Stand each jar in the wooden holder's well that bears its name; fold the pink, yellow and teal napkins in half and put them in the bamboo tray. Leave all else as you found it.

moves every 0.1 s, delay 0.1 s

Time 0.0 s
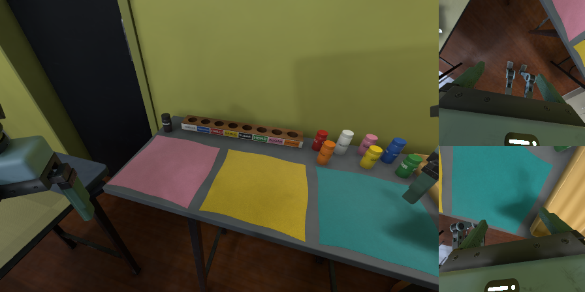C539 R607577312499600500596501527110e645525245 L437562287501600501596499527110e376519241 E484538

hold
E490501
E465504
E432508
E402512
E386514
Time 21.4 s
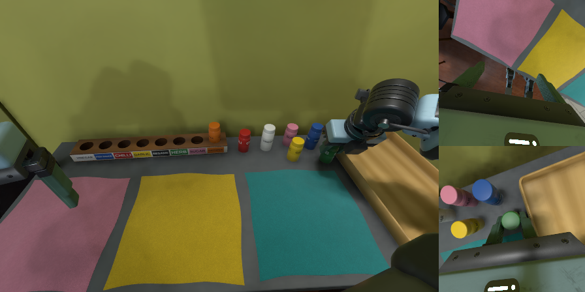C543 R576591348503591542600500494033e636543277 L432561284500600501594499534110e376517233 E480543

R494479491
R487479488
R479480485500499500500
R470486482499498500500e489502517
R463491482499498500500e485504523
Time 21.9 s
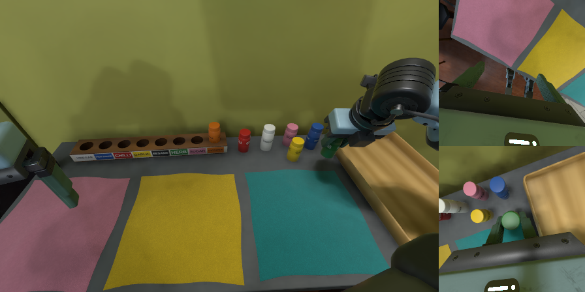C543 R571581342503591542600500495033e635543279 L432561284500600501594499534110e376517233 E480543

R459494485500498500500
R456496489500498500500
R455497496500498500500
R453499501500497501500
R453499504500497501500
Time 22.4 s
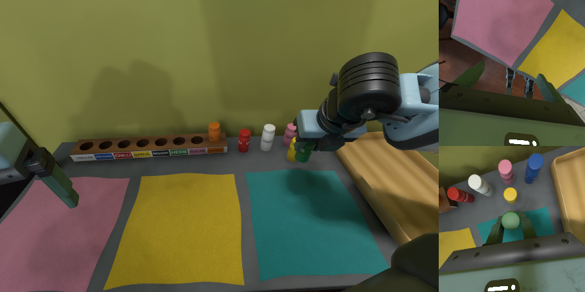C543 R549577336501591542600499499033e621547296 L432561284500600501594499534110e376517233 E480543

R454499505500498500500
R454499505500498500500e458497526
R453499505500497501500e460490522
R454499506500497501500e459491519
R454499506500497500500e458488517
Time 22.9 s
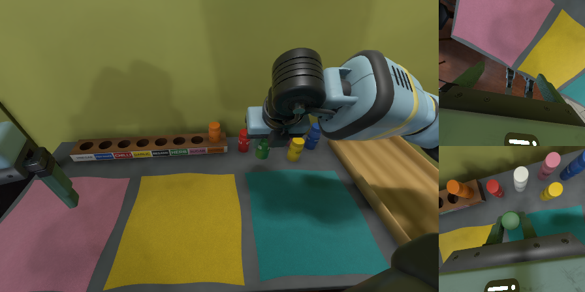C543 R524577338499591542600500503033e599548310 L432561284500600501594499534110e376517233 E480543

R454499506e459488514
R454499507501498501500
R456500510
R457500514500498500500
R458500517
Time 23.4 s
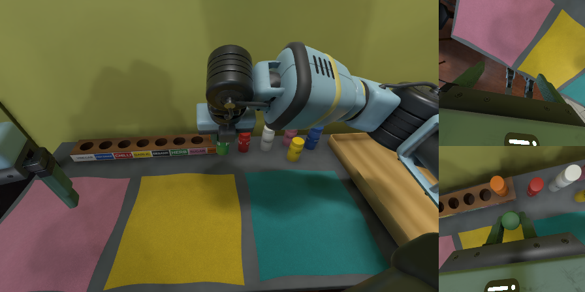C543 R500577343497591542600500507033e577544318 L432561284500600501594499534110e376517233 E480543

R459501519
R461501520
R464501519
R470502517
R476503516
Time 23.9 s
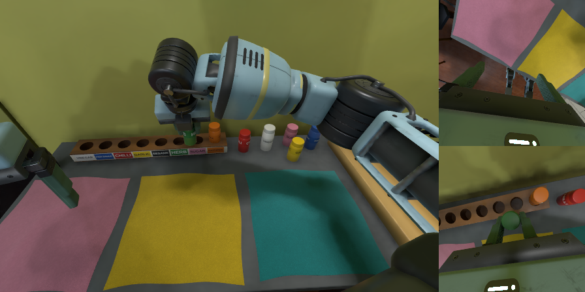C543 R478577352497591541600499508033e555542318 L432561284500600501594499534110e376517233 E480543

R484505515
R491507513
R497507511
R499506508
R500504505
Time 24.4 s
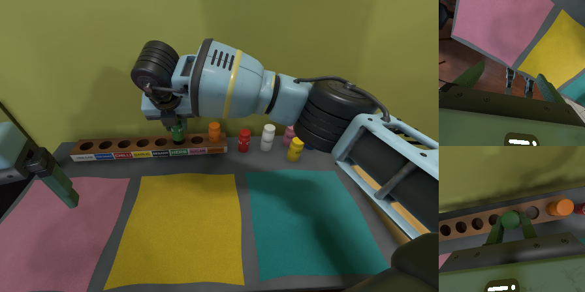C543 R470580360497591541600500508033e546542317 L432561284500600501594499534110e376517233 E480543

hold
hold
hold
R500501499
R500503499
R500504499
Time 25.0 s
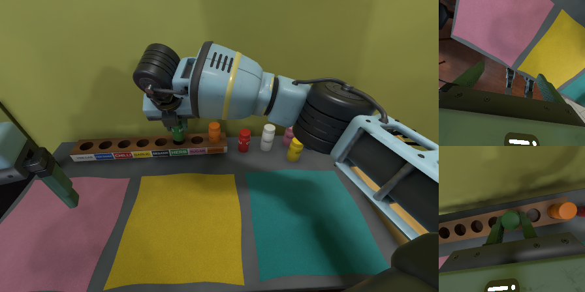C543 R470581361497591542600500508033e545543317 L432561284501600501594499534110e376517233 E480543

R500505500
R500505500
R500505500
R500500500
hold
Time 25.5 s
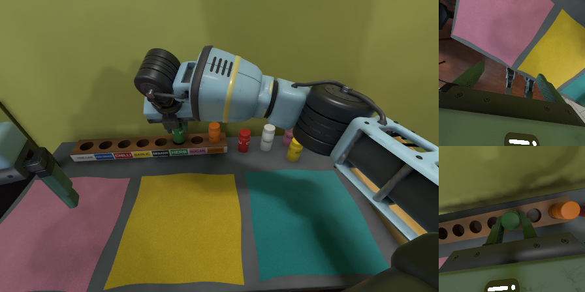C543 R470583361497591542600500508033e545544317 L432561284500600501594499534110e376517233 E480543

hold
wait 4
R500499499
R500499498
R500499498
R500499498
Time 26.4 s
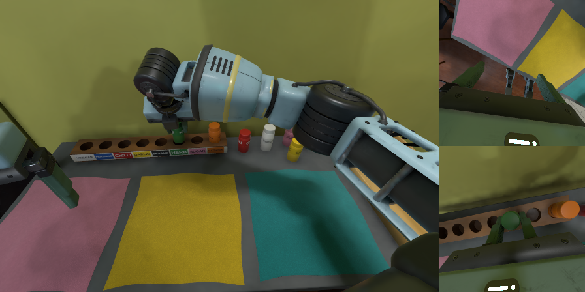C543 R470583360497591542600500508033e546544317 L432561284501600501594499534110e376517233 E480543

R500500498
R500501499
R500503500
R500504500
R500505500
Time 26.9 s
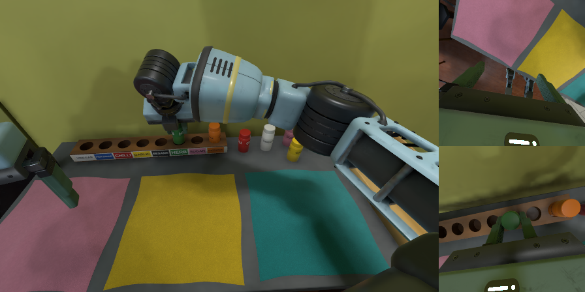C543 R470583360497591542600500508033e546544317 L432561284501600501594499534110e376517233 E480543

R500505500
R500505500
R500505500
R500505500
R500505500
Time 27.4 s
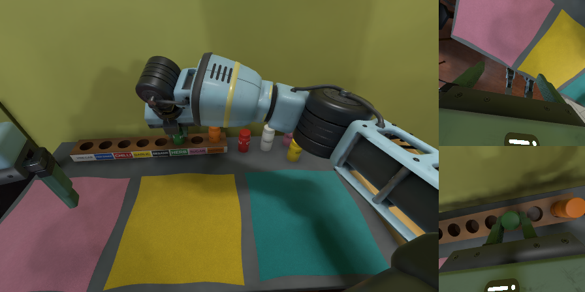C543 R470586360497591542600500508033e546545317 L432561284501600501594499534110e376517233 E480543

R500505500
R500505500
R500505500
R500505500
R500504500
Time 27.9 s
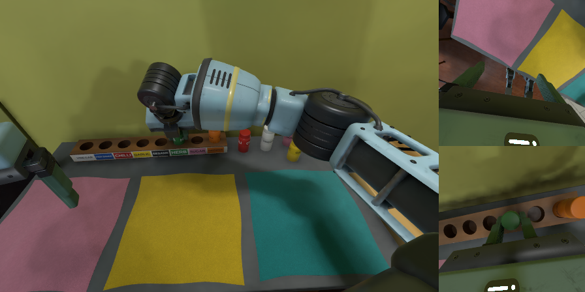C543 R470589360497591542600500508033e546547317 L432561284500600501594499534110e376517233 E480543

R500500500
hold
hold
hold
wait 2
R500500500500500500510
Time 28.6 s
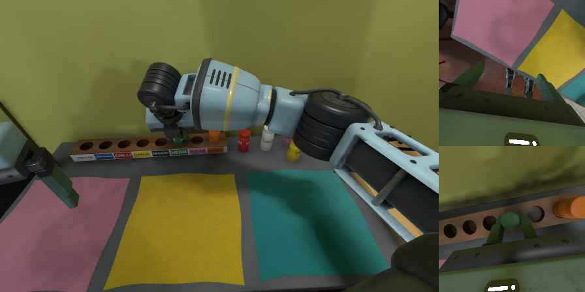C543 R470589360497591542600500508033e546547317 L432561284501600501594499534110e376517233 E480543

R500500500500500500508
hold
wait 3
R500495498
R500488495
R501482492
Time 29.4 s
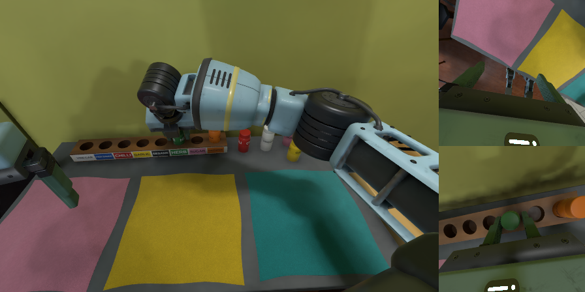C543 R470588360497591542600500508041e546546317 L432561284501600501594499534110e376517233 E480543

R502478491500500500504
R506476490
R512477490500501500504
R522481491
R531487493500501500503
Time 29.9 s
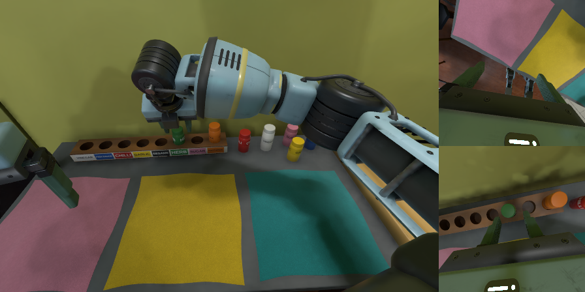C543 R473577355497591542600500508047e550541318 L432561284501600501594499534110e376517233 E480543

R538494495500501500500
R542497496500502500503
R544499497
R544499497500501500503
R544499497500502500500
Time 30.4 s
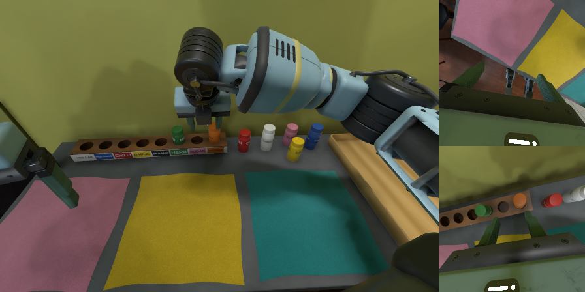C543 R493573352498590543600500506053e569541319 L432561284501600501594499534110e376517233 E480543

R544499498
R544500501499502500500
R544500504499503500500
R544500506500503499500
R544501507500503499500
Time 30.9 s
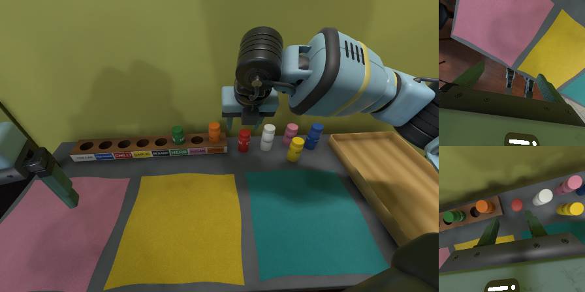C543 R517573352499591542600501502056e591542314 L432561284501600501594499534110e376517233 E480543

R544502507500503500500
R543502508500503500500
R539503508500503500500
R535506509
R528509509500502499500
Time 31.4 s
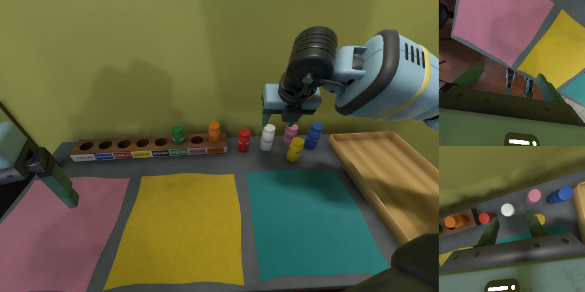C543 R540574355501590543600500496056e609542305 L432561284501600501594499534110e376517233 E480543

R524510509
R519511508
R516511507
R510509506
R507507504
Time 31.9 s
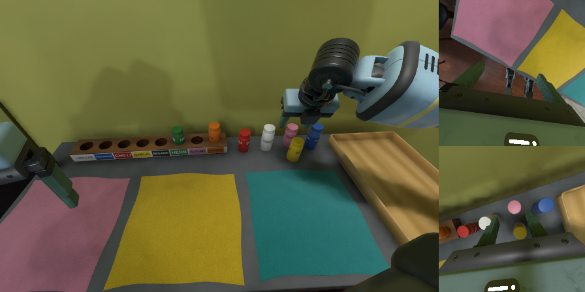C543 R552579360502591542600500495056e617544300 L432561284501600501594499534110e376517233 E480543

R504504502
hold
hold
hold
R500503502
R500508504500500500495
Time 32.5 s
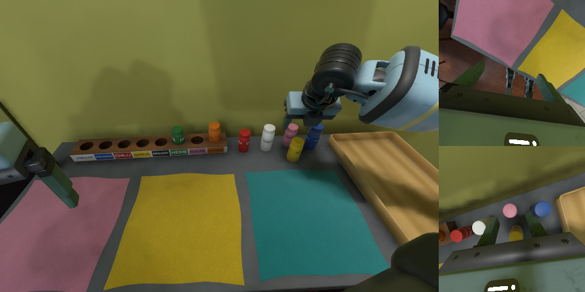C543 R554581361503591542600500495056e618544299 L432561284501600501594499534110e376517233 E480543

R500512506
R500514507500500500494
R500515507500500500497
R500514507500500500497
R500511505
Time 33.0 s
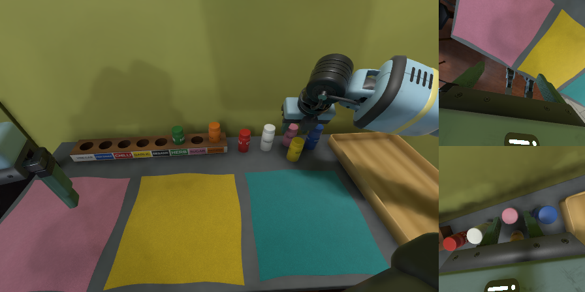C543 R554587364502591542600500495048e617546299 L432561284500600501594499534110e376517233 E480543

R500508504
R500504502
hold
hold
R500500500500500500494
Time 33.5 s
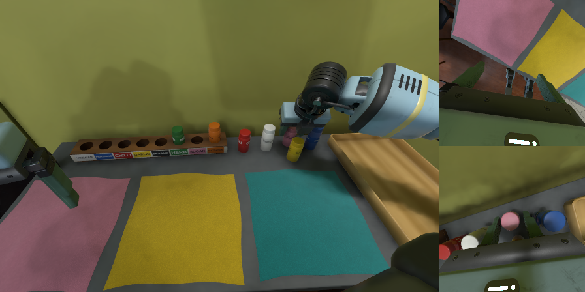C543 R554591366503591542600500495047e616548300 L432561284500600501594499534110e376517233 E480543

hold
R500500500500500500494
hold
R501500500500500500494
hold
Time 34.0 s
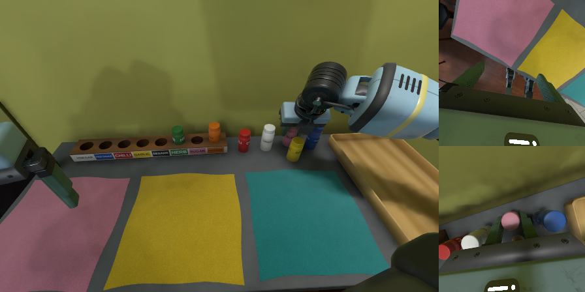C543 R554591366502591542600500495034e616548300 L432561284501600501594499534110e376517233 E480543

hold
R500500500
R500500500500500500494
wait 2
R500494500
R500488500
R499480500
R499475500
